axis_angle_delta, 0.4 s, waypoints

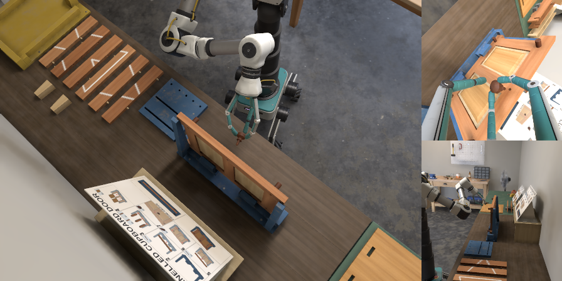R 589 92 1096, 64 11 -76, 76 -13 63, 30, tips 0 -21 199, 19 10 199, -19 10 200. Base. Camera 1041 252 2255, -31 -20 -93, -37 93 -8

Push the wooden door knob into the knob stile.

position: 2.7 1.7 -0.2; rotation: 0.31 0.13 -0.94 18.6; gripper: 1.5; thumb: 0.0 0.0 0.0; index: -1.4 -0.1 -0.4; middle: 1.3 -0.2 -0.4
base: 0.0 -0.1 0.0
